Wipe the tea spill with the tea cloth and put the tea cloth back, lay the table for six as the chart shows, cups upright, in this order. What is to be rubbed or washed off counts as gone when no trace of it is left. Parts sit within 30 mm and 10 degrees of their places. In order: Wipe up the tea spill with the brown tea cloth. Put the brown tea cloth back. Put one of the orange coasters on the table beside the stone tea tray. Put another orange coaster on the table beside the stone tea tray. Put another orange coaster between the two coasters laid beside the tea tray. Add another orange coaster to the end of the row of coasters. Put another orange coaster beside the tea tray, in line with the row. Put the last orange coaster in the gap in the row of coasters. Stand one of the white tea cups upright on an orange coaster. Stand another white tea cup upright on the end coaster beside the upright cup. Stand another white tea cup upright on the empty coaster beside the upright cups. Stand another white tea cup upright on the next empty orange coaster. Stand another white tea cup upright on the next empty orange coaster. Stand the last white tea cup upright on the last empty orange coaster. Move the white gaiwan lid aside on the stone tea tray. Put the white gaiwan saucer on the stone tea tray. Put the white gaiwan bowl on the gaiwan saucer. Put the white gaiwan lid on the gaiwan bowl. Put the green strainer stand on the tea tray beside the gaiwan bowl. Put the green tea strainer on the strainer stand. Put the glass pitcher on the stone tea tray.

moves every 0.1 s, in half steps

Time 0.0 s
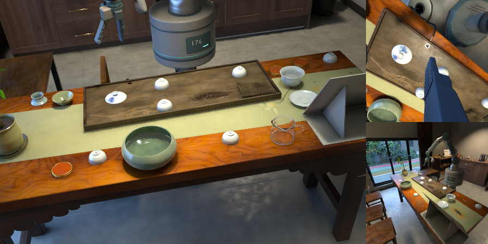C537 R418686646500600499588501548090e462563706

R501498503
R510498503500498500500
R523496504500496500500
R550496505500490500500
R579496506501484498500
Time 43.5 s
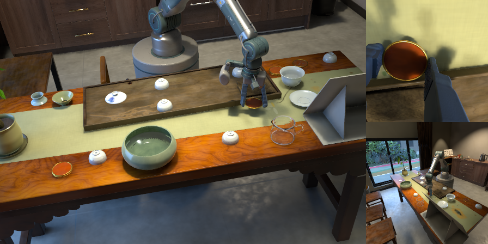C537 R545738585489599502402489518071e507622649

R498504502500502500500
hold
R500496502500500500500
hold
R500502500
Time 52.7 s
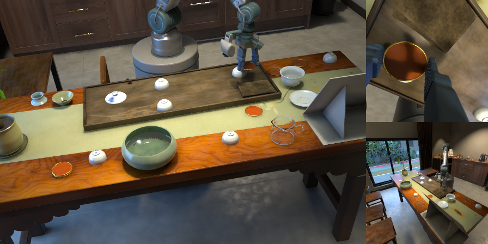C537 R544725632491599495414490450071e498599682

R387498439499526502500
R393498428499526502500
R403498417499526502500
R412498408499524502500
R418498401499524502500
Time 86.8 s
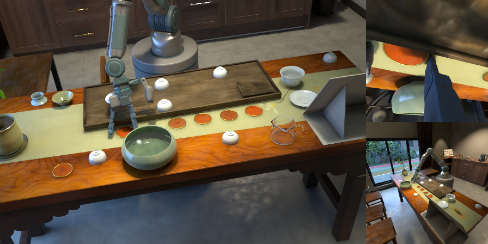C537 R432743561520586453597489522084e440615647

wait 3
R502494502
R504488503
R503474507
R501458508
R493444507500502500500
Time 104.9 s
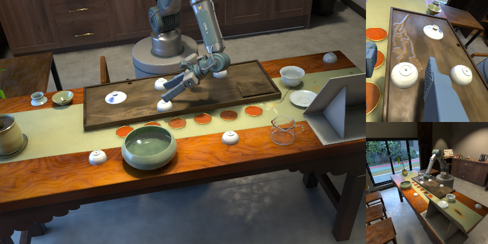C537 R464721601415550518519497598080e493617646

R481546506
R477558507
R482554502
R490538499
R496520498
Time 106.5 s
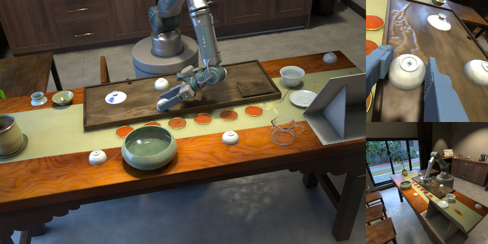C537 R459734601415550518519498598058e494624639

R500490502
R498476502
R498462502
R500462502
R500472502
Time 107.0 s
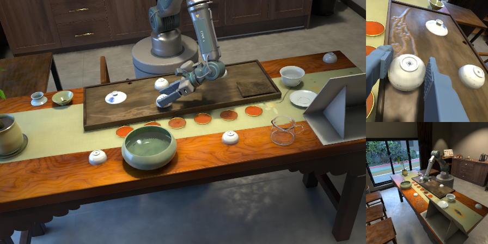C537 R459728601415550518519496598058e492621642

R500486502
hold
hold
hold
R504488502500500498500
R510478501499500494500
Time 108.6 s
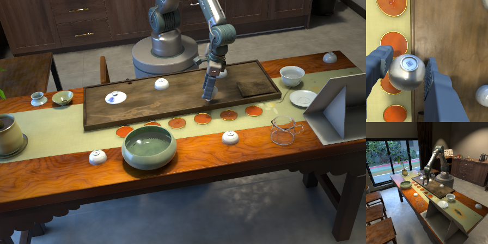C537 R509724597479598508508494599058e489606660

R624500490494496438500
R622498491494496438500
R622498492495496438500
R620498491495498438500
R614496492494498442500
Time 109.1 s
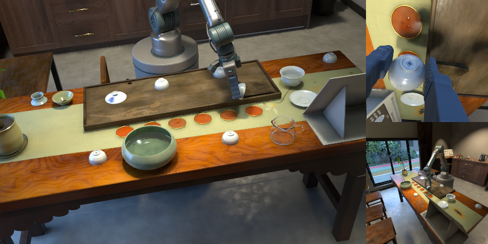C537 R540724594529596504502496600058e488605660

R608494491494498444500
R602496494495498448500
R594504493495498450500
R574524496496498460500
R554550496496498470500
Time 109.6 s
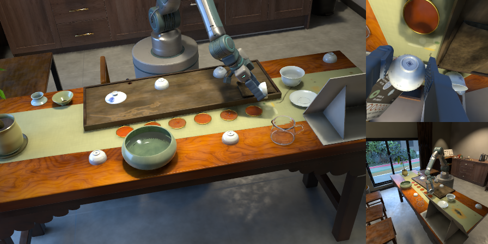C537 R563726592562578501498500600058e491610654

R530570498498500482500
R512578500
R500564502
R498544504
R498522502
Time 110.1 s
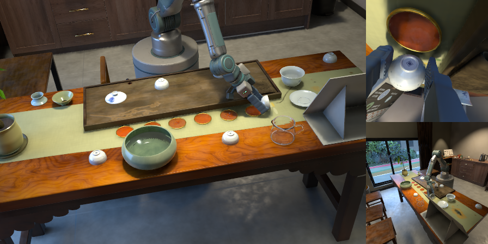C537 R566741592567574501498501600058e496619645

R498508502
hold
R498498502500500500524
hold
hold
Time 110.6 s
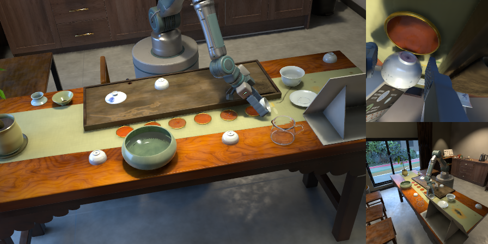C537 R565742592567574501498501600082e496620644

hold
hold
R500498504
R500498506500500502500
R500496508500500508500
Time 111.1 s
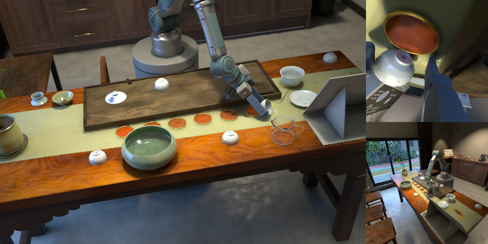C537 R565742592566575501498500600082e496620645

R500496506500500516500
R502496506501500526500
R502498504501500532500
R500498502501500536500
R500498502502500536500
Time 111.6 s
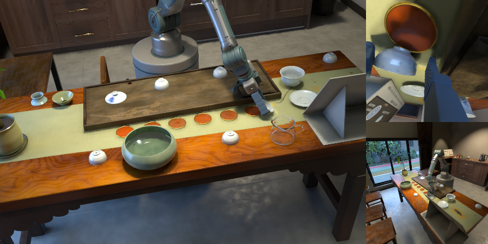C537 R566742593546589502498499600082e500618649

R500496502504500538500
R500498502504500540500
R498498502502500544500
R498498502502502550500
R498498502502502556500
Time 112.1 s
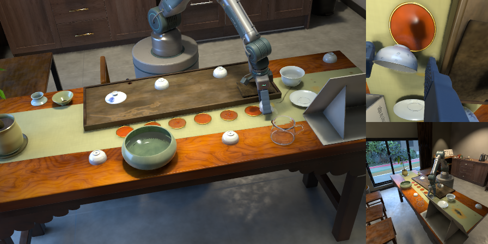C537 R566742593515599504500496600082e510622651

R498498502502502558500
R498498502502500556500
R496496502502500550500
R496496502502500536500
R496496504502500524500
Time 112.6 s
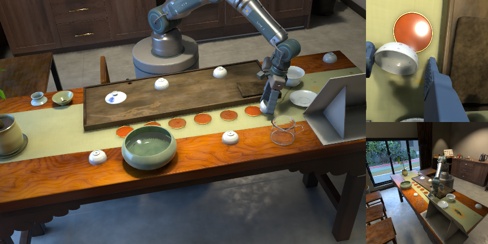C537 R566742593471595507504494600082e525636649

hold
hold
hold
R498498502500500500500
hold
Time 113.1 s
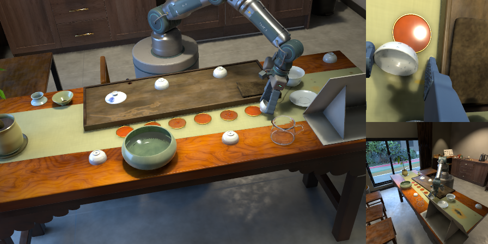C537 R566741594468594507503494600082e526639649

R498498500
R498500496500500502500
R498500490498500504500
R498500486496500506500
R498498486496500506500
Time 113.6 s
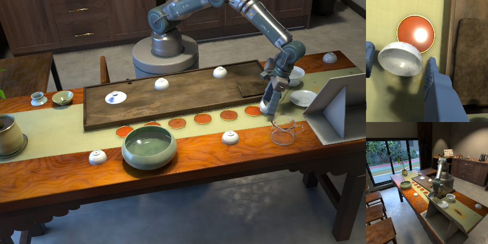C537 R566742591465593506504495600082e527641648

R498498488496498506500
hold
hold
hold
R496498500500500500473
hold
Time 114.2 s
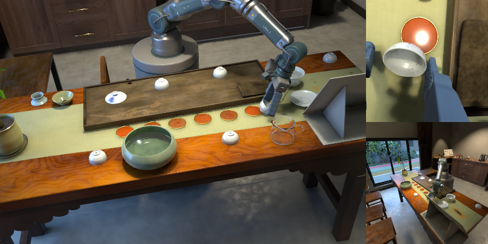C537 R566742590463593504503497600082e529643648

hold
hold
hold
hold
R498494500
R498490500
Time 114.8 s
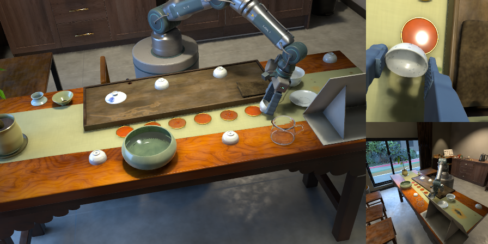C537 R566742590463593504503497600066e528643648

R498482500
R498472502
R498466502
R498470500
R498482500
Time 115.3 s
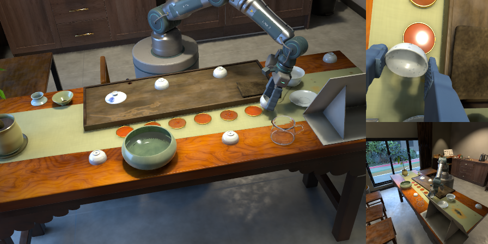C537 R566736590463593504503497600066e527640649

R498490500
hold
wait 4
R496498500
hold
R496496500
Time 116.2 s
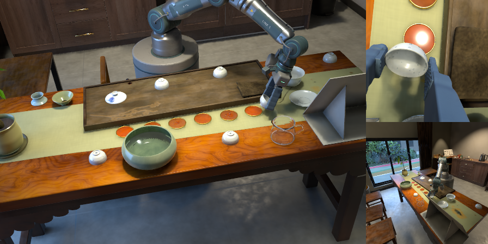C537 R566736590463593504503497600066e527640649

hold
hold
hold
R486494498498504498500
R470492496498508494500
R440488491494516488500
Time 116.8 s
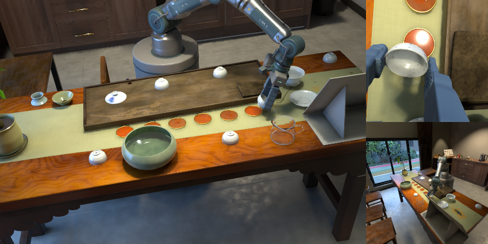C537 R562735589465594505507498600066e525638649

R413490485491522482500
R388492482488528477500
R377496479487530475500
R372496478488532476500
R374496479488532476500
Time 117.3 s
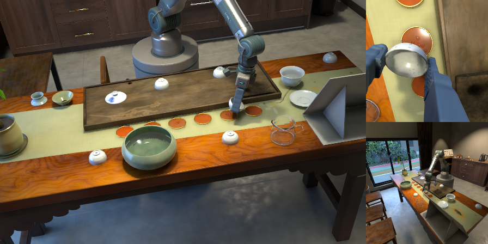C537 R534734584485599501532504595066e504619650

R374496477487534477500
R375496477485534478500
R375496478485532476500
R375496479486532476500
R376496477487532477500
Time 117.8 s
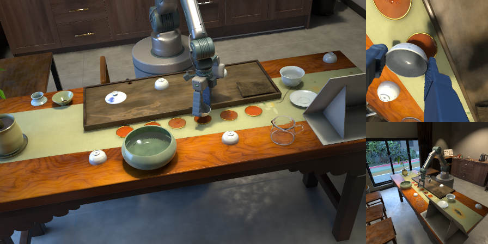C537 R502734578505599490558505581066e482609653

R378496478487532477500
R377498479486532478500
R376496479486532477500
R375496478487532477500
R379498476487532479500
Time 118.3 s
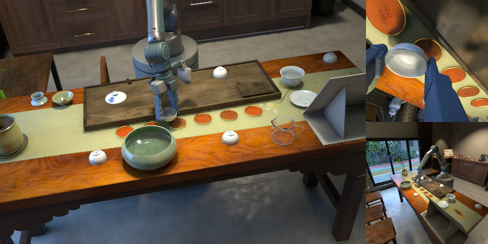C537 R471734572521595476578498562066e463606654

R398510482489528483500
R422520487491522486500
R454528494494512491500
R479528497497506498500
R497520501
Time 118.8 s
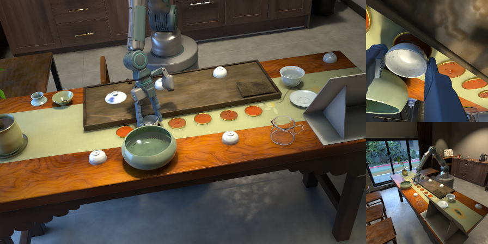C537 R457740569526591468586494551066e452609651

R501508503
R501500503500500500500
R501500503501500498512
hold
R501500503500500500500
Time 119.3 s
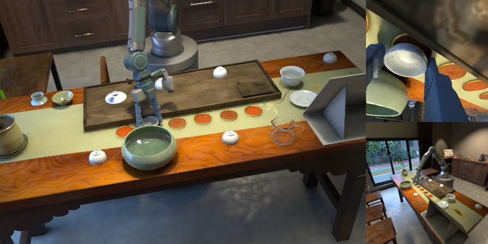C537 R457741569526591468586493551076e452610650

hold
hold
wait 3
R502496504
hold
hold
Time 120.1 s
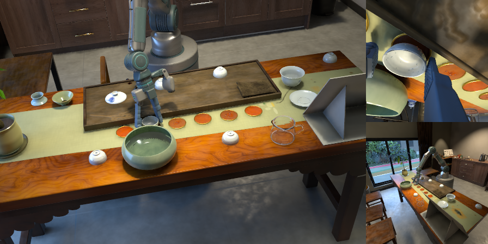C537 R457741569526591468586494551078e452610650

hold
R502494504
R504488505
R503474506
R501458507
R495438509
